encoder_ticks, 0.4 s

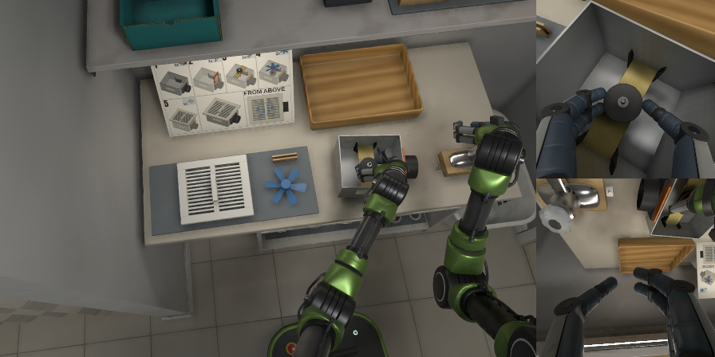R joints 17 18 124 -29 -94 -107, 599 -407 1123, 62 -1 -79, 0 100 0, 22, tips 0 -20 145, 12 19 146, -12 19 146. L joints -44 32 60 -1 -42 134, 633 -213 885, 54 14 -83, 22 -97 -2, 49, tips 0 31 144, 12 -35 147, -12 -35 147. Torso joints 660. Base. Camera 235 188 2099, 33 -6 -94, -23 -97 -1
2236,2251,3454,1715,977,829,22,0,-20,145,12,19,146,-12,19,146,1549,2408,2728,2034,1573,3573,49,0,31,144,12,-35,147,-12,-35,147,660,0,0,2048

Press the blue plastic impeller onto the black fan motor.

2235,2252,3452,1714,977,830,22,0,-20,145,12,19,146,-12,18,146,1552,2349,2968,2056,1400,3540,61,0,39,145,12,-39,147,-12,-39,147,660,0,0,2048
